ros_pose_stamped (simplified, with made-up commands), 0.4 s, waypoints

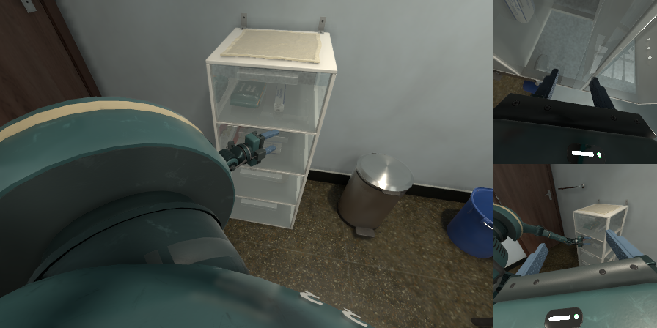R 413 -48 559, -2 100 -7, 99 3 13, 110. L 516 542 173, 99 7 -9, 9 0 100, 59. Camera 75 68 679, 40 59 -70, 83 -56 0
right_pose: {position: {x: 0.4126, y: -0.0476, z: 0.5589}, orientation: {x: -0.477, y: -0.554, z: -0.507, w: 0.456}}
right_gripper: {position: 0.1100}
left_pose: {position: {x: 0.5156, y: 0.5425, z: 0.1730}, orientation: {x: 0.504, y: 0.539, z: 0.494, w: 0.460}}
left_gripper: {position: 0.0594}

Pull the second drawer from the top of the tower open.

right_pose: {position: {x: 0.4125, y: -0.0477, z: 0.5589}, orientation: {x: -0.477, y: -0.554, z: -0.507, w: 0.456}}
left_pose: {position: {x: 0.5163, y: 0.5429, z: 0.1772}, orientation: {x: 0.505, y: 0.540, z: 0.493, w: 0.459}}
left_gripper: {position: 0.0194}
